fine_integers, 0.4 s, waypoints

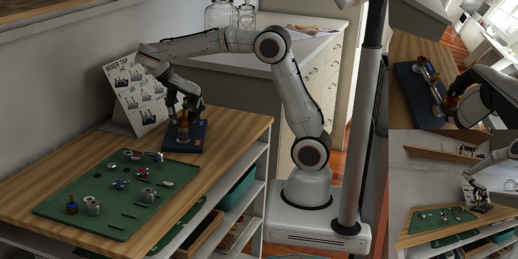R 516 -160 112, -1 0 -100, -80 -60 0, 34, tips 21 37 176, 35 92 179, 9 91 178, -14 60 80, -31 59 72. Base. Camera 107 1601 857, 19 -90 -40, -98 -21 1
51627,-15982,11209,-28123,13989,116,3357,2144,3677,17646,3493,9190,17881,860,9139,17753,-1362,6033,7971,-3115,5915,7196,0,0,0

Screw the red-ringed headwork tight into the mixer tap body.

51521,-16062,11314,-31287,3305,52,3734,2133,3752,17650,3393,9590,17781,859,9530,17754,-1410,5736,9068,-3039,5621,8052,-4,2,-2
